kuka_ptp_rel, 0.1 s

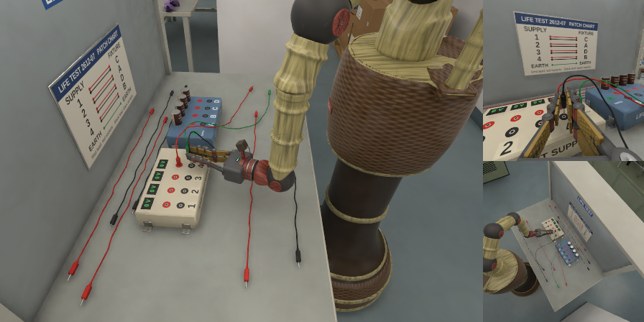R joints -40 61 54 64 -120 86 -1, 626 188 112, 94 -34 -7, -34 -94 0, 11. Torso joints 414. Base. Camera 435 872 730, 5 -73 -68, -100 -7 0

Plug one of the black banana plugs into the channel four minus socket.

PTP_REL {A1 0.08, A2 0.54, A3 -0.16, A4 -0.45, A5 -0.07, A6 -0.03, A7 -0.05}
GRIP(0.0)
